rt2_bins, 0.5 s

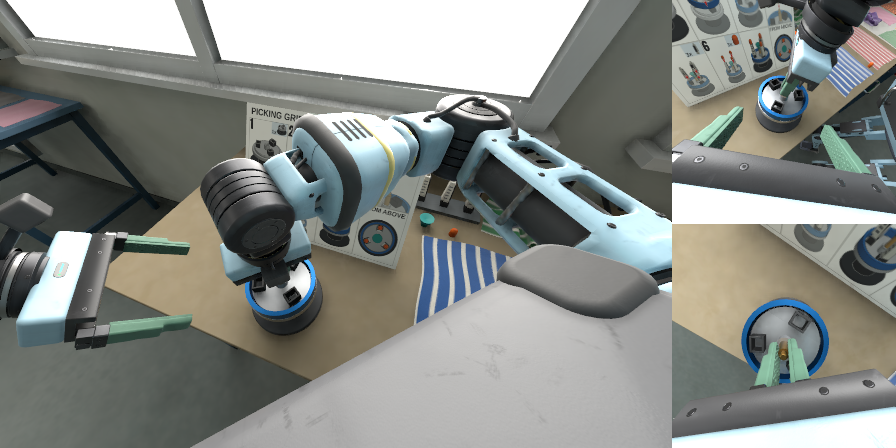R 408 -19 916, 19 1 -98, -1 -100 -1, 13. L 411 107 989, -1 -78 -62, -100 2 0, 108. Base. Head -25 50. Camera 194 -32 1279, 58 -27 -77, -42 -91 0

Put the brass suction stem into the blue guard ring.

0 128 128 128 127 128 128 176 128 128 128 128 128 128 4 128 128 128 128 128
